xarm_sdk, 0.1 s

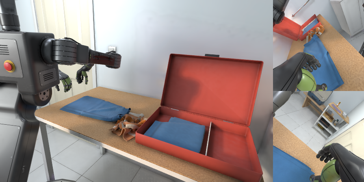R 535 -31 143, -2 -5 -100, 23 97 -5, 49, tips 15 15 125, 21 79 126, 4 79 125, -12 80 121, -27 82 110. L 338 20 142, -1 -5 -100, 20 98 -5, 49, tips 15 -15 124, 21 -79 125, 4 -79 125, -13 -79 122, -27 -82 109. Base. Camera -595 -616 501, 94 13 -33, 15 -99 4
right.set_servo_cartesian([535.5, -31.3, 142.7, -177.0, -0.2, 166.6])
right.set_gripper_position(437)
right.move_thumb(15.1, 14.6, 124.6)
right.move_index(21.0, 79.3, 125.5)
right.move_middle(4.0, 78.7, 125.3)
right.move_ring(-12.3, 79.7, 121.1)
right.move_little(-27.1, 81.8, 109.5)
left.set_servo_cartesian([338.2, 19.6, 141.8, -176.9, 0.2, 168.3])
left.set_gripper_position(434)
left.move_thumb(14.8, -14.9, 124.2)
left.move_index(21.3, -78.7, 125.2)
left.move_middle(3.6, -79.0, 125.3)
left.move_ring(-12.9, -79.0, 121.5)
left.move_little(-27.2, -81.8, 109.0)
base.move(0.0, 0.0, 0.0)

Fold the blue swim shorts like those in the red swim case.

right.set_servo_cartesian([535.9, -29.2, 137.7, -177.1, -0.1, 166.6])
right.set_gripper_position(440)
right.move_thumb(15.1, 14.9, 124.6)
right.move_index(20.9, 79.0, 125.6)
right.move_ring(-12.3, 79.8, 121.2)
right.move_little(-27.2, 81.5, 109.5)
left.set_servo_cartesian([339.1, 19.5, 134.0, -177.0, 0.3, 168.3])
left.set_gripper_position(436)
left.move_thumb(14.8, -14.6, 124.2)
left.move_index(21.2, -78.1, 125.2)
left.move_middle(3.6, -79.1, 125.3)
left.move_ring(-12.9, -78.4, 121.6)
left.move_little(-27.3, -81.2, 108.9)
